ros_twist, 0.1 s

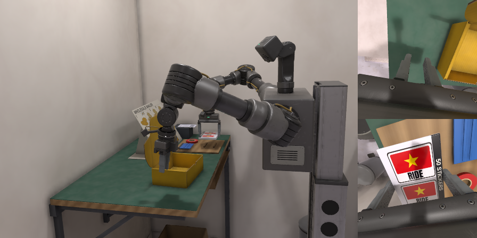R 447 -451 82, 0 0 -100, 100 0 0, 99. L 499 232 119, 14 -2 -99, -10 -99 0, 27. Base. Camera 97 1395 553, 27 -94 -20, -96 -27 -4

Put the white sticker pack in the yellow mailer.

right_twist: {linear: {x: -0.002, y: 0.211, z: 0.091}, angular: {x: -0.01, y: -0.02, z: -0.07}}
right_gripper: {position: 0.090}
left_twist: {linear: {x: 0.000, y: 0.000, z: 0.000}, angular: {x: 0.00, y: 0.00, z: 0.00}}
left_gripper: {position: 0.027}
cmd_vel: {linear: {x: 0.000, y: 0.000}, angular: {z: 0.00}}
